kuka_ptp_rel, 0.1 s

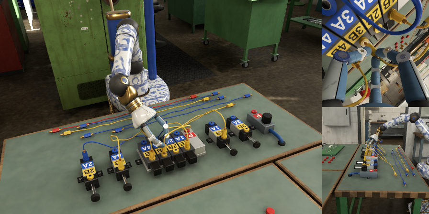R joints 16 36 -8 80 55 49 -82, 706 -102 99, 59 37 -71, 64 32 70, 10, tips 0 -17 146, 9 4 144, -10 6 146. Torso joints 431. Base. Camera 1383 -368 701, -79 31 -53, 39 92 -3

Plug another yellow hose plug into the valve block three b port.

PTP_REL {A1 0.20, A2 0.17, A3 0.24, A4 0.51, A5 0.35, A6 -0.44, A7 -0.70}
GRIP(0.0)
